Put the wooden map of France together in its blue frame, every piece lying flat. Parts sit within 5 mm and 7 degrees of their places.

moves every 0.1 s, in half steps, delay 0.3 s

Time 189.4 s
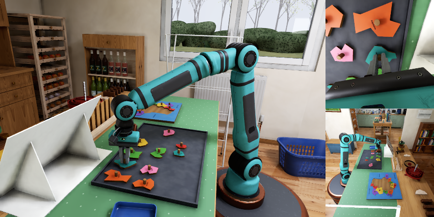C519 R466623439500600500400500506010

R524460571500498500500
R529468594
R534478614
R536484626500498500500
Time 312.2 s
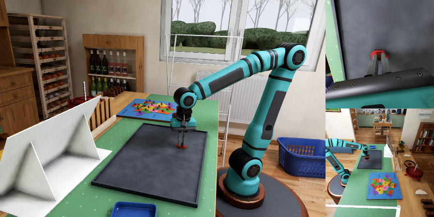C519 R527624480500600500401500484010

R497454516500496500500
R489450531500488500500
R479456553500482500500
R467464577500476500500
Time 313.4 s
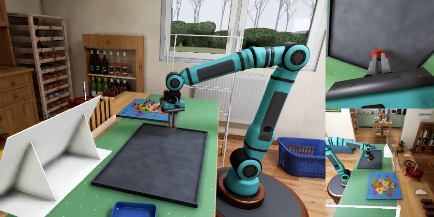C519 R514611509500600499409500458010

R448498630503470502500
R447498632502470501500
R447498631502470501500
R447500631503470500500
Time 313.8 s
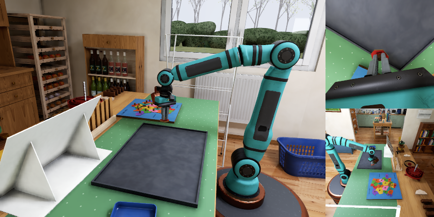C519 R505611531500600499418500443010

R446500630503470500500
R447500628503470500500
R447500629501470501500
R448500629501470502500
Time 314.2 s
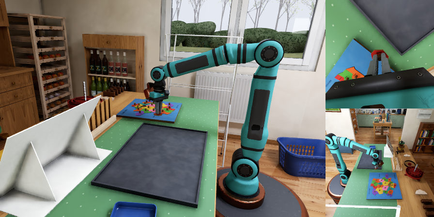C519 R496611554500600499430499429010

R447498630501470502500
R448498630502470499500
R448498629502470499500
R447500628502470499500
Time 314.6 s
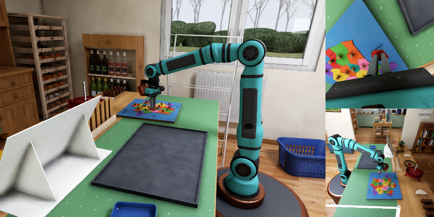C519 R486611577500600499444499417010

R450500621501472502500
R457502606501472502500
R464506585501474502500
R473510564503478501500
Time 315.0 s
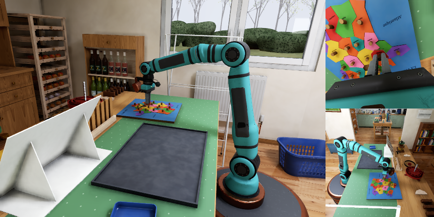C519 R477611599500600500460500408010

R481514541502484499500
R490514523502490499500
R496514511500494500500
R501512504
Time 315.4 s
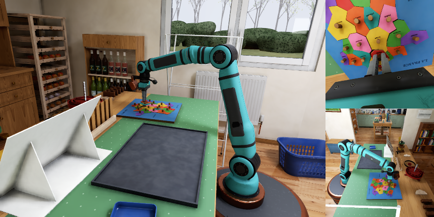C519 R470613616500600499475499403010

R502508500
hold
hold
hold
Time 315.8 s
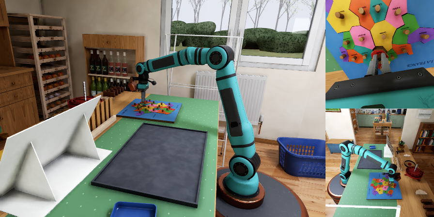C519 R468616620500600500479500402010

hold
hold
hold
R501496496
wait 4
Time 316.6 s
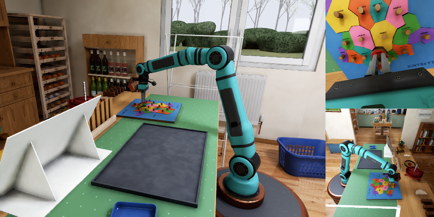C519 R468616620500600500480500402010

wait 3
R502508500
R502516500
R502524498
R500522498
R500518498
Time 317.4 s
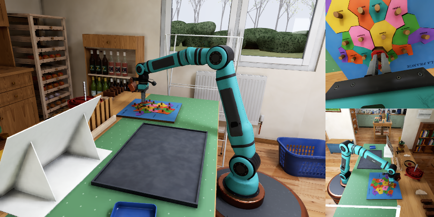C519 R468617619500600500480500402010

R502512498
R502510498
R502508498
R502508498
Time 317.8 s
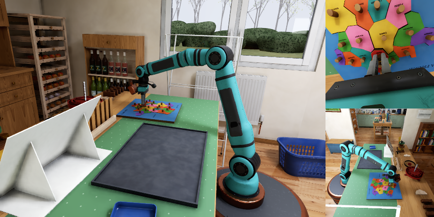C519 R468621619500600500480500402010

R502506498
R504502497
R504500497
hold
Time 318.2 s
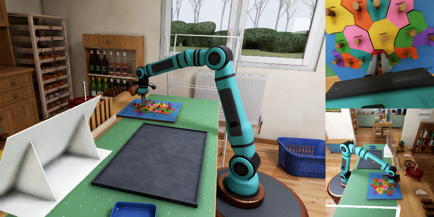C519 R468623619500600500480500402010

hold
hold
R502498498500500500514
hold
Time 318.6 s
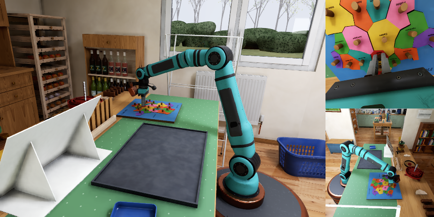C519 R469624619500600500480500402010

hold
hold
R502494498
R502486498
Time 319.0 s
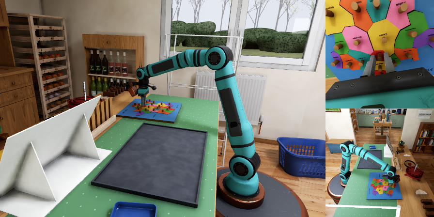C519 R469624619500600500480500402024

R502474498
R502456500
R500436498
R499416496
R496402493
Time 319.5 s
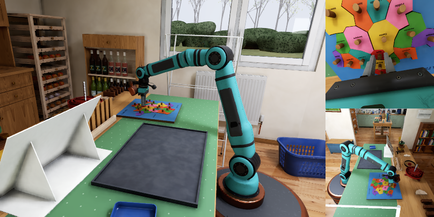C519 R469622619500600500480500402024

R496390491
R494382489
R493380487
R493382487
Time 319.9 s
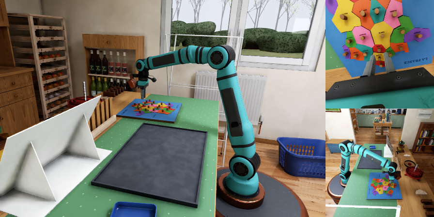C519 R468608619500600500480500402024

R493388487
R496396489
R496408489
R496426491
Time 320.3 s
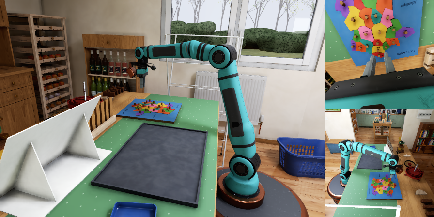C519 R467587617500600500480500402024

R498448492
R499468496
hold
hold
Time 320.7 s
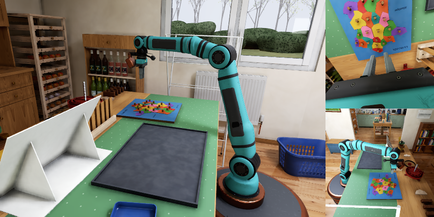C519 R466572615500600500480500402024

hold
hold
hold
hold
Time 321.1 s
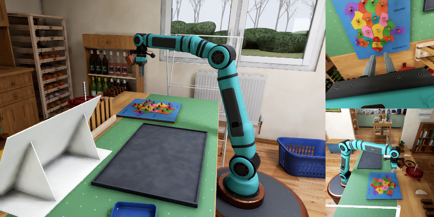C519 R465570615500600500480500402024

hold
hold
hold
hold
